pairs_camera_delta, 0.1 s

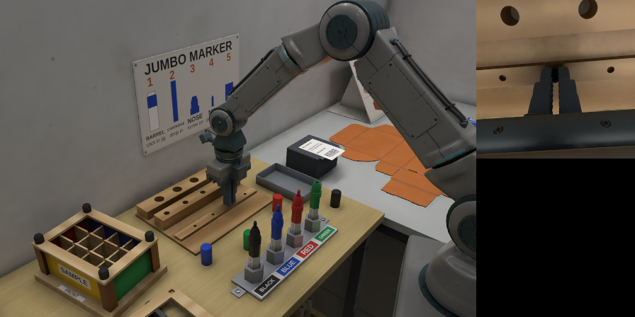R -22 103 1098, 0 87 49, 67 -37 65, 5. Camera 652, 0 -87 -49

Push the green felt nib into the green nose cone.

position x=+1 y=-4 z=-2 rotation rx=+0.0 ry=+0.0 rz=+0.1 grip=-5
